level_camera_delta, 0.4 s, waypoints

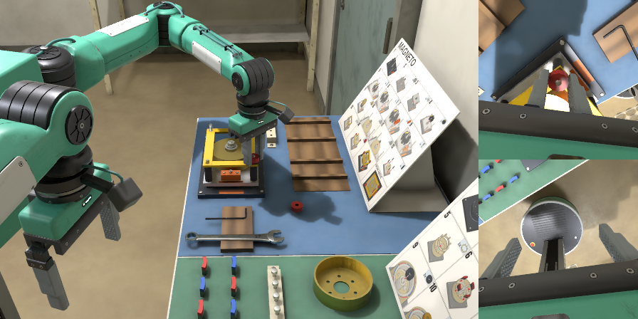R -202 446 427, 0 100 0, -31 0 -95, 110. L 19 645 949, 0 100 0, -76 0 -65, 26. Base. Camera 731, -1 57 82, 100 2 0

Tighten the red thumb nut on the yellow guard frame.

R500500499500500500500 L500500500500607500474 B500499500
